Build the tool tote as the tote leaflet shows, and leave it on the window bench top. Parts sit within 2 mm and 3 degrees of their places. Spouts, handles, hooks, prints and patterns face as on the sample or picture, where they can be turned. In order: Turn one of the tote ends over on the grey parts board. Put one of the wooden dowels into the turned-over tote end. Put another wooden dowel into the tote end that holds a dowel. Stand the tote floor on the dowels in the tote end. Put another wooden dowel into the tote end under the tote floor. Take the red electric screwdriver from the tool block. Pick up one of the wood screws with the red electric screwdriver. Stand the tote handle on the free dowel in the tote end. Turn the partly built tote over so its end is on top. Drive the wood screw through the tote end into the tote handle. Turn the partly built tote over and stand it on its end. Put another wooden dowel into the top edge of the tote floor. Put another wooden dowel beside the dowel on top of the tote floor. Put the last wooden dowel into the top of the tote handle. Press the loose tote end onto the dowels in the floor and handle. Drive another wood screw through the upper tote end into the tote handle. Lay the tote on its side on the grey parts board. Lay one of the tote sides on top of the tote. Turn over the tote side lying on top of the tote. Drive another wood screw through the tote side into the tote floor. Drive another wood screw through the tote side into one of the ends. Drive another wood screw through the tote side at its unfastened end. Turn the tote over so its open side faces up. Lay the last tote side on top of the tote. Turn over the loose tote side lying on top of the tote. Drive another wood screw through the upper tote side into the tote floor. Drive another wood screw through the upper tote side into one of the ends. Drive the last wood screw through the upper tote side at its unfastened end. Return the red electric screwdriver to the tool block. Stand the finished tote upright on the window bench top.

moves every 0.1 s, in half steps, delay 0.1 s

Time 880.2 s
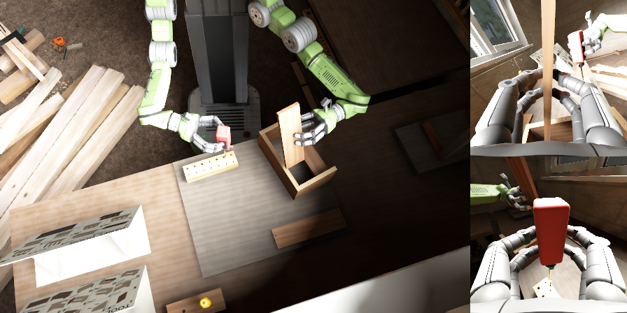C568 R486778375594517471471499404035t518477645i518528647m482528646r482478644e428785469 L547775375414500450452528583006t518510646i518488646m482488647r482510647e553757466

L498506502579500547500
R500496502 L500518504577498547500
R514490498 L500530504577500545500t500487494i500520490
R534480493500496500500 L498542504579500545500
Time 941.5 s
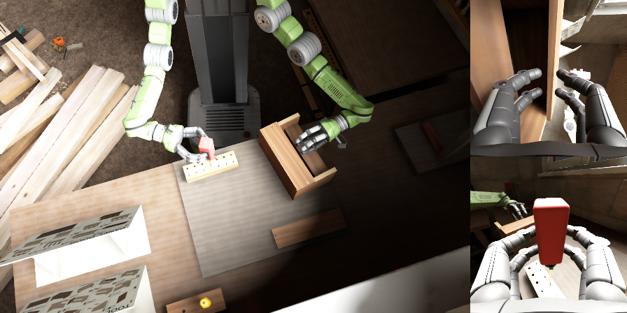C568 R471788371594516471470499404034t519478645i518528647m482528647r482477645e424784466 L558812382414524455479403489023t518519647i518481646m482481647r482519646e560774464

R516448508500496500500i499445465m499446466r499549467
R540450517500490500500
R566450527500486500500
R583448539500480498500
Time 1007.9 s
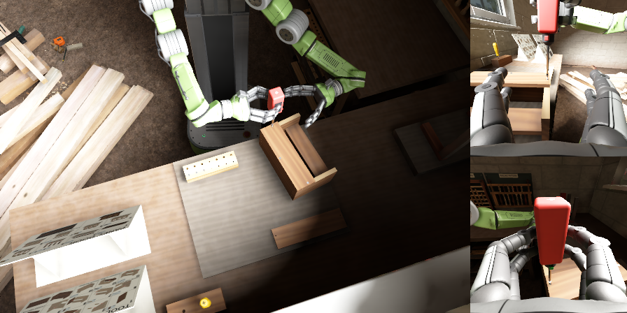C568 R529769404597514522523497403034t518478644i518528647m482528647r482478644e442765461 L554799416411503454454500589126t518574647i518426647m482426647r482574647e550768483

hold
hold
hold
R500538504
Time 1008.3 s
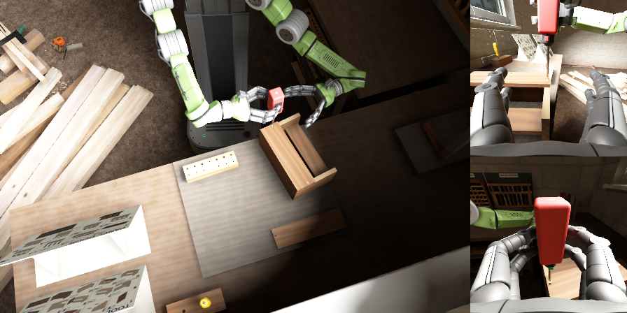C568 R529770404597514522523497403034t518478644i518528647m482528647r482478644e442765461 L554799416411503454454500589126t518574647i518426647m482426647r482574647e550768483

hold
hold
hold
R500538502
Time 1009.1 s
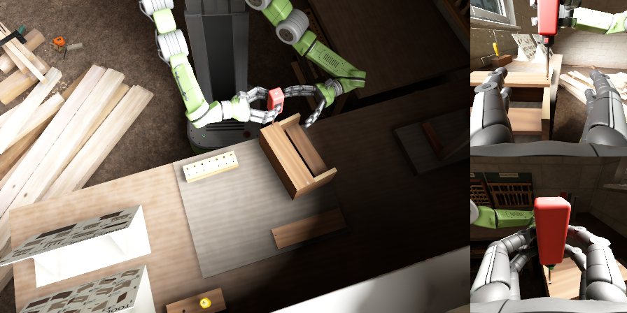C568 R529770404596514522523497403034t518478644i518528647m482528647r482478644e442765461 L554799416411503454454500589126t518574647i518426647m482426647r482574647e550768483

hold
R500538504
hold
hold
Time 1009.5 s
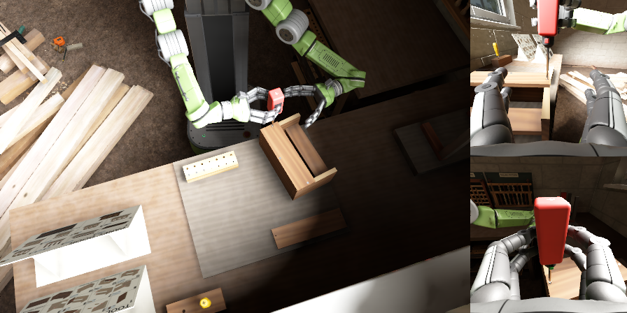C568 R529771404596514522523497403034t518478644i518528647m482528647r482478644e442765461 L554799416411503454454500589126t518574647i518426647m482426647r482574647e550768483

R500538502
hold
R500538504
hold
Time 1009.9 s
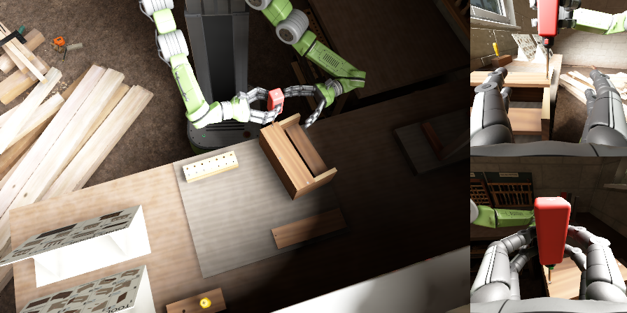C568 R529771404596514522523497403034t518478644i518528647m482528647r482478644e442765461 L554799416411503454454500589126t518574647i518426647m482426647r482574647e550768483

hold
R500538502
hold
R500538502
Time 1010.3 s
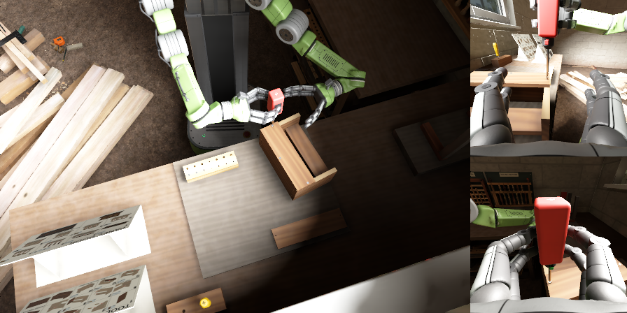C568 R529771404596514523523497403034t518478644i518528647m482528647r482478644e442765461 L554799416411503454454500589126t518574647i518426647m482426647r482574647e550768483

hold
R500538504
hold
R500538504
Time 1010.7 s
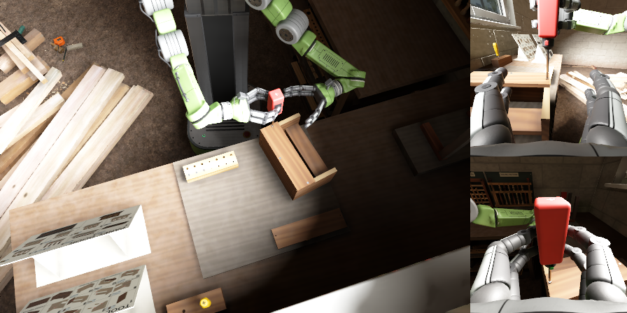C568 R529772404596514523523497403034t518478644i518528647m482528647r482478644e442765461 L554799416411503454454500589126t518574647i518426647m482426647r482574647e550768483

hold
R500538502
R500538502
hold
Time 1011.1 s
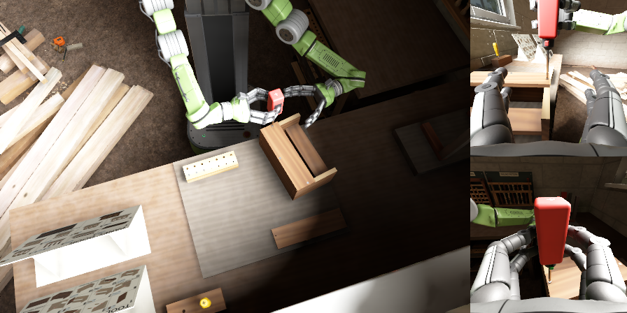C568 R529772404596514523523497403034t518478644i518528647m482528647r482478644e442765461 L554799416411503454454500589126t518574647i518426647m482426647r482574647e550768483

R500538504
hold
R500538502
R500538502
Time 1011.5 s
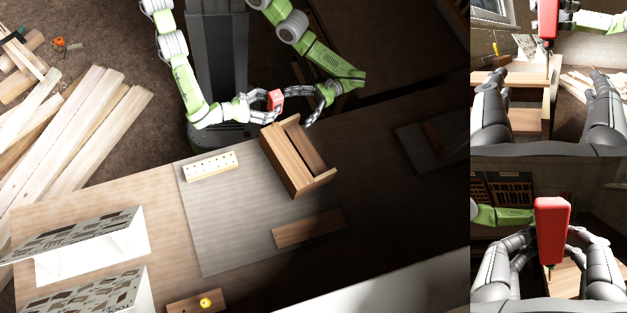C568 R529772404596514523523497403034t518478644i518528647m482528647r482478644e442766461 L554799416411503454454500589126t518574647i518426647m482426647r482574647e550768483

hold
R500538504
hold
R500538504
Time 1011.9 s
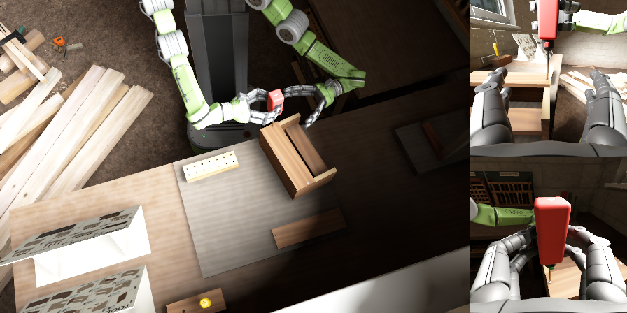C568 R529773404596514523523497403034t518478644i518528647m482528647r482478644e442766461 L554799416411503454454500589126t518574647i518426647m482426647r482574647e550768483

hold
R500538502
hold
R500538502
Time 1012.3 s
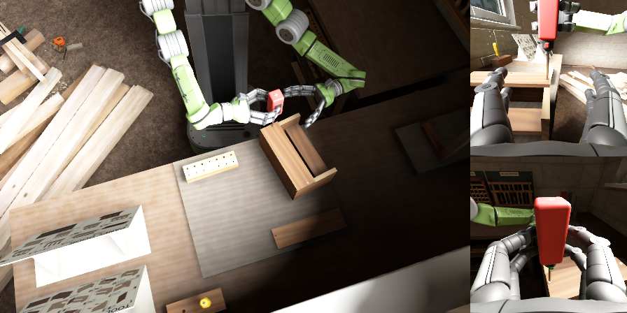C568 R529773404596514523524497403034t518478644i518529647m482528647r482478644e442766461 L554799416411503454454500589126t518574647i518426647m482426647r482574647e550768483

hold
R500538504
hold
hold
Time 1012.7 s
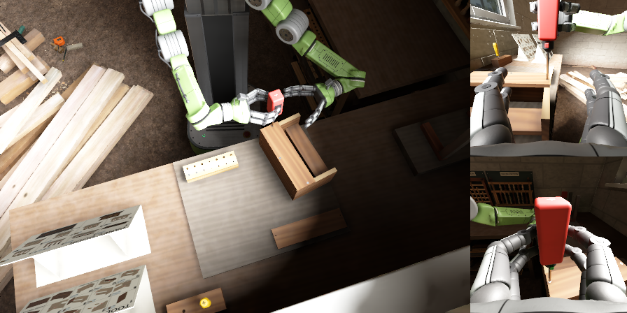C568 R529773404596514523524497403034t518478644i518529647m482529647r482478644e442766461 L554799416411503454454500589126t518574647i518426647m482426647r482574647e550768483

hold
hold
hold
R500540502
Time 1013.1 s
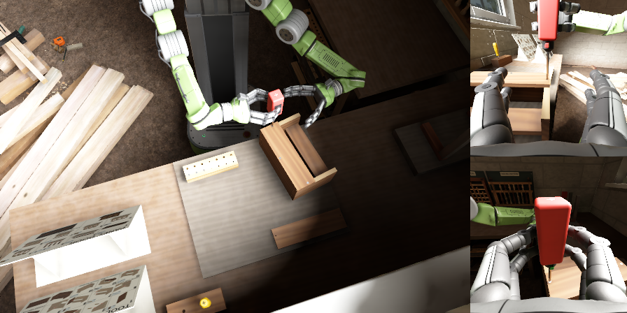C568 R529773404596514523524497403034t518478644i518529647m482529647r482478644e442766461 L554799416411503454454500589126t518574647i518426647m482426647r482574647e550768483

hold
R500538502
hold
hold
hold
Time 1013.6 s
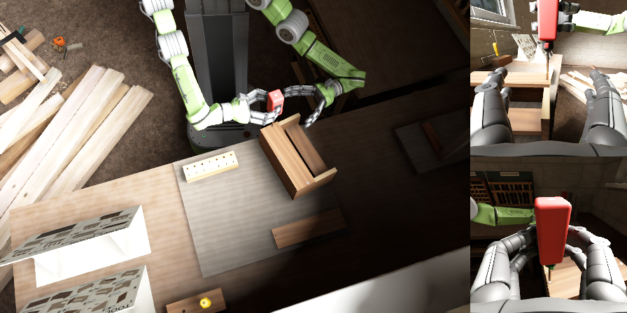C568 R529773404596514523524497403034t518478644i518529647m482529647r482478644e442766460 L554799416411503454454500589126t518574647i518426647m482426647r482574647e550768483

R500538504
hold
hold
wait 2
R500540502
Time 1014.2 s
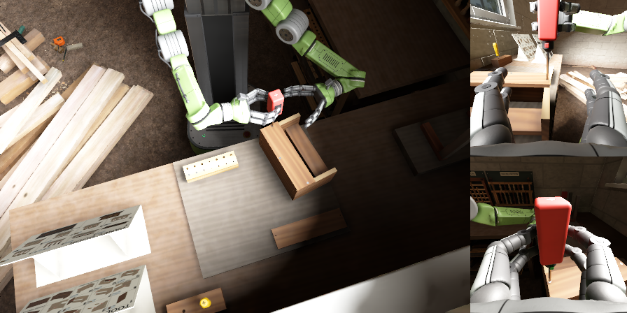C568 R529773404596514523524497403034t518478644i518529647m482529647r482478644e442766461 L554799416411503454454500589126t518574647i518426647m482426647r482574647e550768483

hold
hold
R500538504
hold
hold
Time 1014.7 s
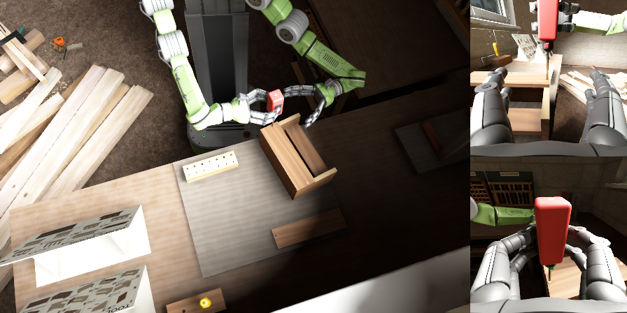C568 R529773404596514523524497403034t518478644i518529647m482529647r482478644e442766461 L554799416411503454454500589126t518574647i518426647m482426647r482574647e550768483

L500502496
R500530502e496512514 L490500496e492496504
R502520502e496514512 L480496494e484494506
R502502502e498514512 L482490494e484494506
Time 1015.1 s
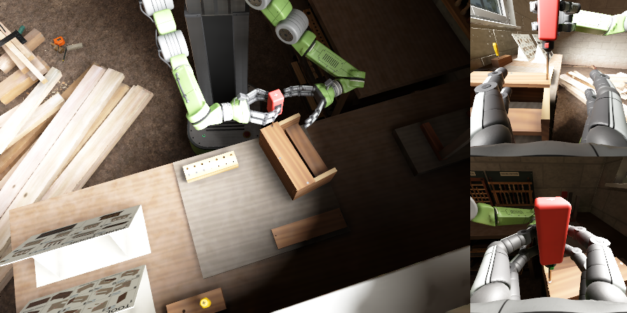C568 R529773404596514523524497403034t518478644i518529647m482529647r482478644e442766461 L554799416411503454454500589126t518574647i518426647m482426647r482574647e550768483

R496480502e498512510 L492482494e492492504
R478464506e496510508 L508474500e504480498
R456454511500506500500 L518470508
R426466521500510498500 L516472510
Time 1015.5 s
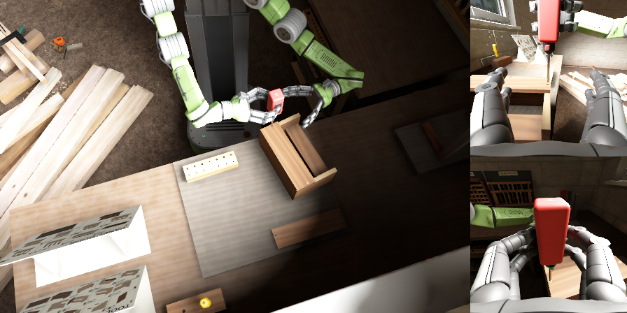C568 R528770404596516522523499403034t518478644i518528647m482529647r482478644e441768462 L552796414411504454454500589126t518574647i518426647m482426647r482574647e548765484

R404480526500516498500 L506480510
R397494528500522498500e475512540 Le508478496
R407502528500528500500
R426508525500528498500
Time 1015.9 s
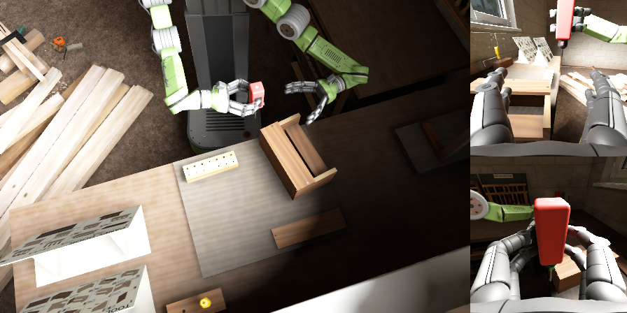C568 R511765408598516512512499401034t518478644i518528647m482529647r482478644e433772474 L555792416411503454454500589126t518574647i518426647m482426647r482574647e550760483

R446508521500522498500
R466504513500512498500
R482500508500506500500
R492500504
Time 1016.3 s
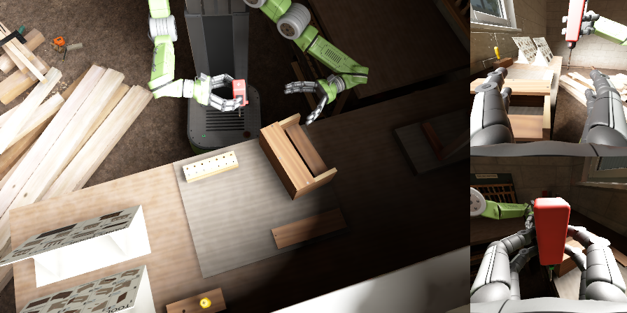C568 R498767412599516496496500400034t518478644i518528647m482529647r482478644e429774489 L555792415411503454454500589126t518574647i518426647m482426647r482574647e550760483

R496500502
hold
hold
hold
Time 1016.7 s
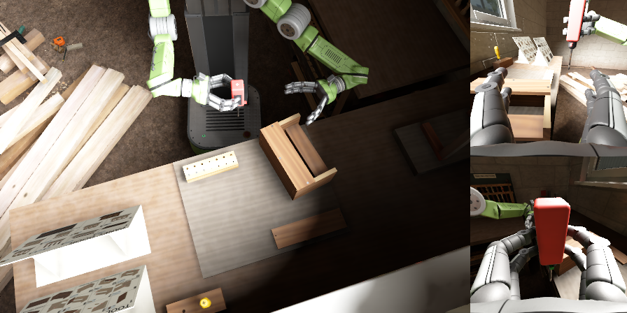C568 R498767411599516495495500400034t518478644i518528647m482529647r482478644e429774490 L555792415411503454454500589126t518574647i518426647m482426647r482574647e550760483

hold
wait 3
R498504502 L498502502
R498516502e500518500 L498516502e500516500
R498532504e500534500 L498532502e500532500
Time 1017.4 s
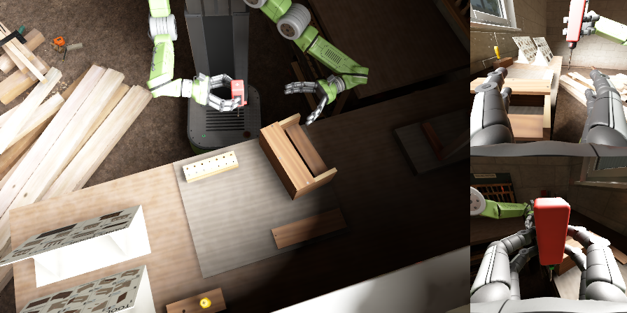C568 R498768412599516495495500400034t518478644i518528647m482529647r482478644e429774490 L555793415411503454454500589126t518574647i518426647m482426647r482574647e550760483

R498546502e500544502 L500546502e502544500
R498548502e500544502 L500550502e502546498
R498546502e500544502 L498548502e500546500
R498542502e500544500 L498542502e498544500
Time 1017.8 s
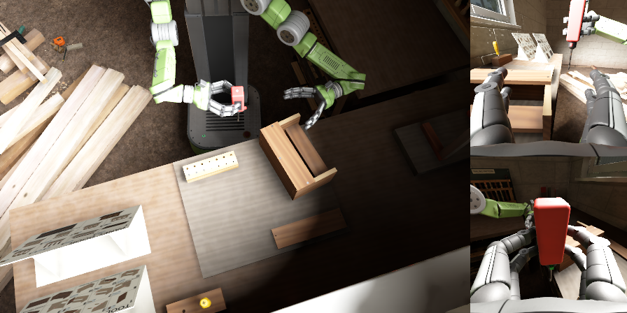C568 R498778412599516495495500400034t518478644i518528647m482529647r482478644e429782490 L555803415411503454454500589126t518574647i518426647m482426647r482574647e551768482

R498536502e500542498 L498536502e498542502
R498522504e500538498 L498524504e496534502
Le498516502
R498498502
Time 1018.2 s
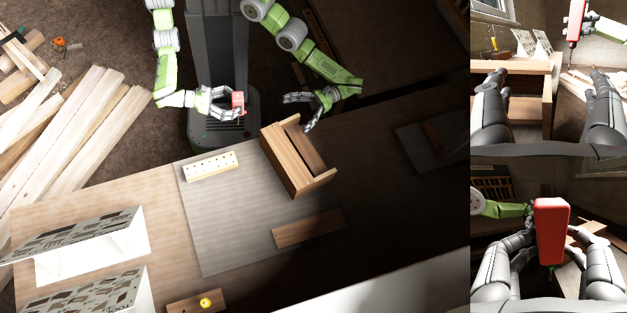C568 R498785412599516495495500400034t518478644i518528647m482529647r482478644e429791490 L555809415411503454454500589126t518574647i518426647m482426647r482574647e550777483

L498498502
hold
hold
R502496514 L502490498506498500500t500495500i500504500m500504500r500495500
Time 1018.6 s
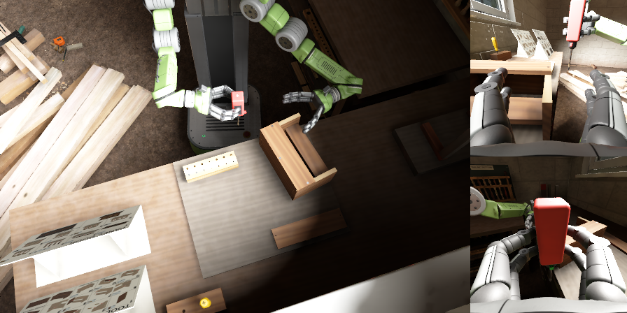C568 R498784412599516495495500400034t518478644i518528647m482529647r482478644e429791490 L555809415411503454454500589126t518574647i518426647m482426647r482574647e550777483

R506492528e500502510 L508480494512498502500t500490500i500510500m500510500r500490500e504484498
R507494546e500506512 L514470490524496506500t500488500i500511500m500511500r500489500e510472494
R505498558 L518462484532494511500t500490499i500510499m500511499r500490499e510470492
R495502558 L522466480540492513500t500493499i500510499m500510499r500490499
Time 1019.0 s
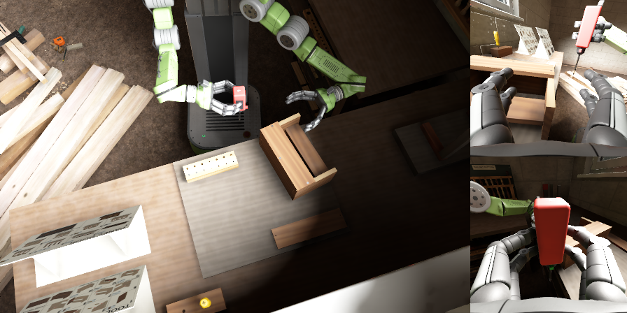C568 R499784416599516495495500400034t518478644i518528647m482529647r482478644e429792494 L557806414412506453452491587114t518565647i518435647m482435647r482565647e551774482

R483504548 L526474480544492515500t500495500i500511500m500511500r500490500
R482504528 L526488480546490515500t500495500i500512500m500512500r500489500
R488500514 L526498476544490515500t500494500i500512500m500512500r500488500
R494498506 L526510476544492515500t500493500i500512500m500512500r500489500e524496482
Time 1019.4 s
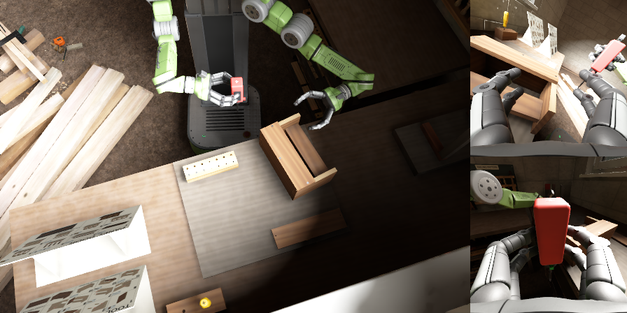C568 R497785426599516494494500400034t518478644i518528647m482529647r482478644e428792504 L563801408414513450450456574090t518555647i518450647m482450647r482551647e554770480

Re500494504 L526518478546492515500t500492500i500512500m500512500r500488500e526504480
Rt501536481i499445465m499446466r499548469 L526526478546492517500t500492500i500512500m500512500r500488500e526506480
R498498504e500492502 L526532478546490517500t500491500i500512500m500512500r500488500e530508477
Re500494502 L524540478546490517500t500491500i500512500m500512500r500488500e530512477
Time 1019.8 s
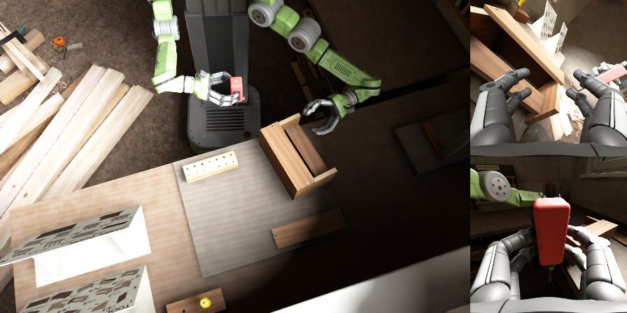C568 R497785426599516495495500400034t518478644i518528647m482529647r482478644e428791505 L569806403415519451454428552066t518546646i518464647m482464647r482537647e560769475

Re500492500 L524540478544490515500t500490500i500505500m500505500r500495500e532506475
L520544480544492515500t500488500i500505500m500505500r500495500
L520542478542492515500t500488500r500496500
L516538480538492513500t500499500i500505499m500505499r500494499
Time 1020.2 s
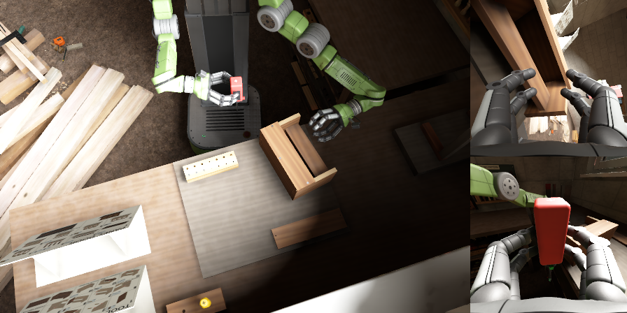C568 R496785427599516495495500400034t518478644i518528647m482528647r482478644e428790505 L573814399415523453461412526048t518535647i518471647m482472647r482530647e568770469

L514532484534492513500t500497499i500510498m500510498r500489498
L510526486528492510500t500499500i500501500m500501500r500499500
L508520488522494508500t500494499i500503499m500503499r500497499
L506516490518496506500t500499501i500495501m500495501r500505501
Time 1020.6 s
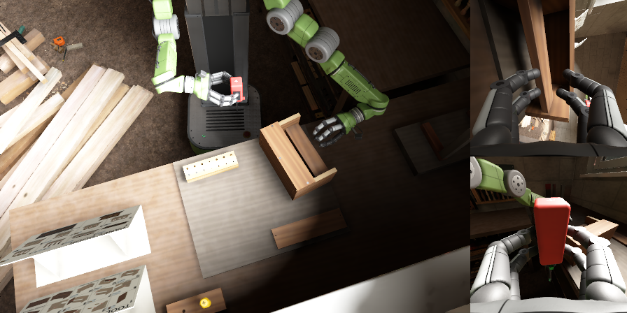C568 R497785427599516495495500400034t518478644i518528647m482528647r482478644e428790505 L577822394415526455471404499035t518529646i518478646m482478646r482522646e575768463

R498498502 L506514492516496504500t500498501
L504510494514496504500
L502506496508498502500t500499500
L500500500504498500500
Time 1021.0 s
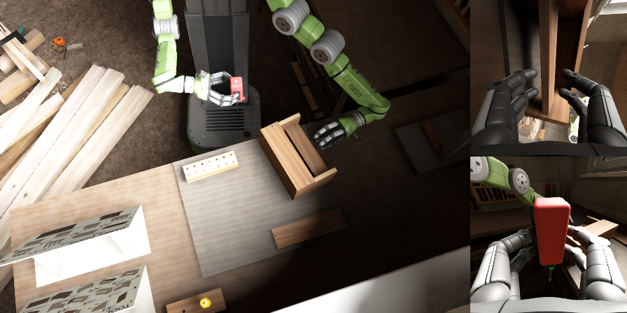C568 R497785427599516495495500400034t518478644i518528647m482528647r482478644e428790505 L579825392415527456475404488036t518526647i518474646m482475646r482526647e579767459

L498498502
Le486534510
hold
hold
hold
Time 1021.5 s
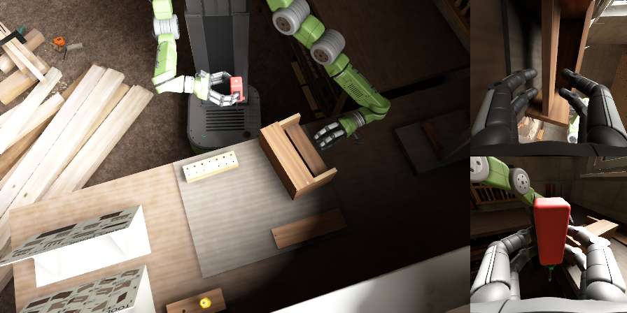C568 R496785427599516495495500400034t518478644i518528647m482528647r482478644e428790505 L579826392415528455475404487036t518526647i518474646m482474646r482526647e579767459

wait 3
L496496502
hold
L496498502
hold
hold
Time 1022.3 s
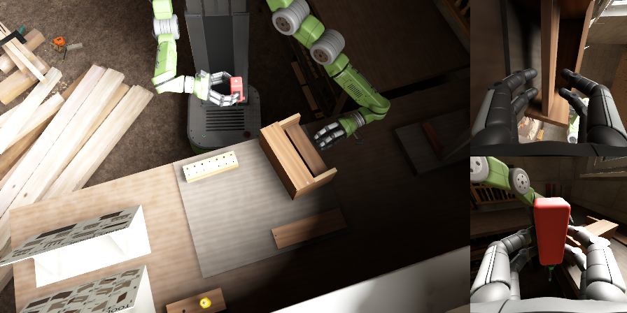C568 R497785427599516495495500400034t518478644i518528647m482528647r482478644e428790505 L578826392415528455475404487036t518526647i518474646m482474646r482526647e579767459

L492500498
L484502494500502500500e490510498
Re500502498 L474506488e482524498
L468508483e476530498
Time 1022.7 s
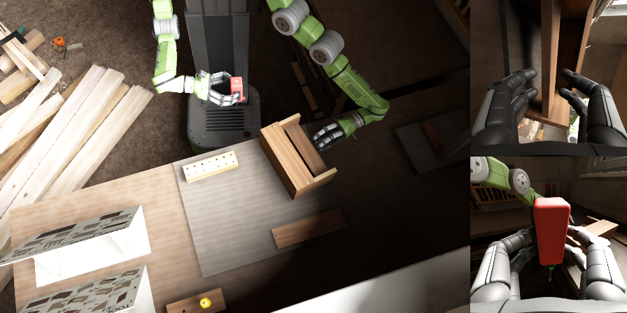C568 R497785427599516495495500400034t518478644i518528647m482528647r482478644e428790505 L577826391415528456475404487036t518526647i518474646m482474646r482526647e578768459

L464508483
L468506485498500500500
L474504490
L482504496
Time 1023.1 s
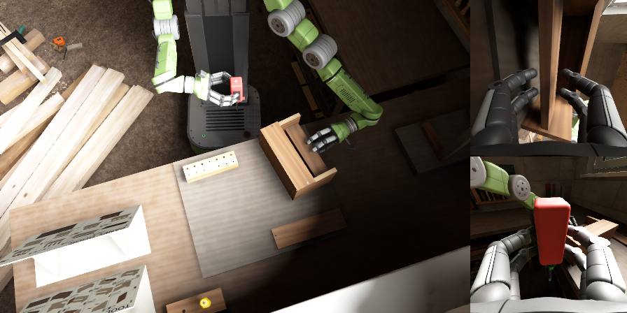C568 R496785426599516495495500400034t518478644i518528647m482528647r482478644e428791505 L571828387414528456475404487036t518526647i518474646m482474646r482526647e573772458

L492500498500500500500
hold
L498498502
hold
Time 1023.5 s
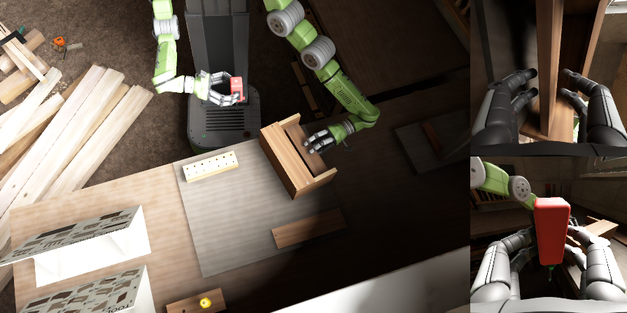C568 R497785427599516495495500400034t518478644i518528647m482528647r482478644e428791505 L569829386414528456475404488036t518526647i518474646m482474646r482526647e572773458

Lt500497500i500502500m500502500r500497500
Lt500495500i500505500m500505500r500495500
Lt500495500r500495500
Lt500495500i500505500m500505500r500495500
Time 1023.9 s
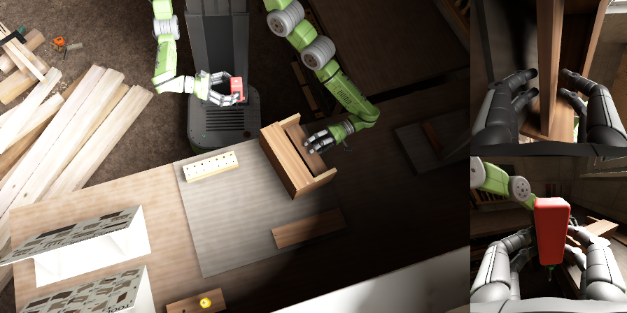C568 R497785427599516495495500400034t518478644i518528647m482528647r482478644e428791505 L569829386414528456475404488032t518524647i518476646m482476646r482524647e572773458

Lt500495500i500505500m500505500r500495500
Lt500495500i500505500m500505500r500495500
Lt500495500i500505500m500505500r500495500
Lt500497500i500505500m500505500r500495500
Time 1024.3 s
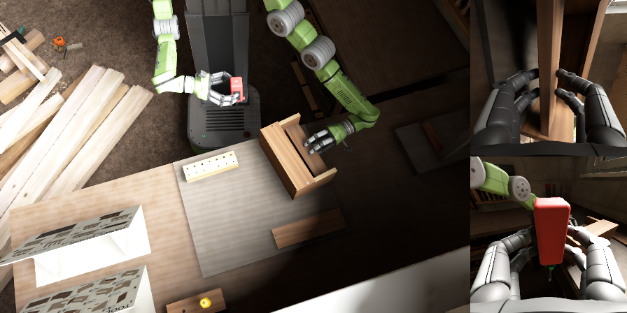C568 R497785427599516495495500400034t518478644i518528647m482528647r482478644e428791505 L569829386414528456475404488020t518518647i518482646m482482646r482518647e572773458

Lt500500499i500505500m500502500r500499500
Rt500537480r500548468 Lt500491496i500511495m500511495r500488495
Lt500476488i500531483m500532483r500467482
Lt500464478i500545466m500546466r500452465
Lt500462475i500548461m500548461r500450460
